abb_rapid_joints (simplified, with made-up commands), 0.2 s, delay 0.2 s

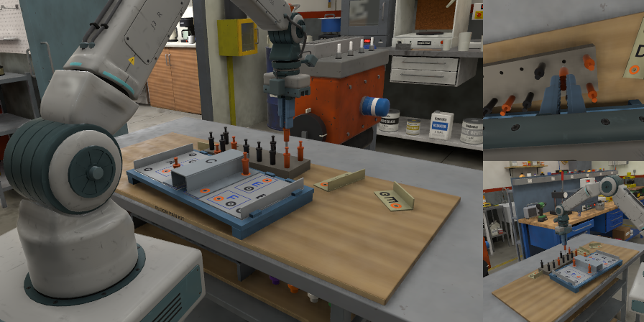R joints 8 39 -1 80 1 61 10, 646 -83 989, 0 1 -100, -33 -94 -1, 8. Torso joints 529. Camera -271 -437 1254, 83 44 -35, 45 -89 -5
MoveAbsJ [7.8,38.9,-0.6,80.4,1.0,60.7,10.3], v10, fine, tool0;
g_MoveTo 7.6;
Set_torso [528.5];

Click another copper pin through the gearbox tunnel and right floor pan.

MoveAbsJ [7.4,31.9,-0.7,81.6,0.9,66.6,10.7], v150, fine, tool0;
g_MoveTo 0.0;
